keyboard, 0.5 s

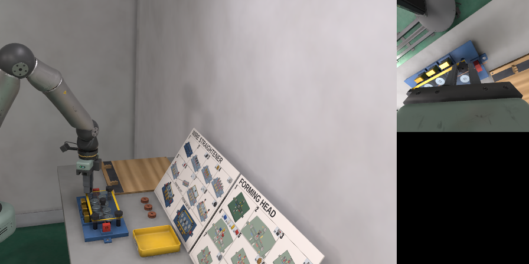R -347 743 1413, 0 100 0, 10 0 100, 25. Base. Camera 807, 2 33 94, 100 -7 0

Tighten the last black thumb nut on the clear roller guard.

> a1 s1 e62 x5
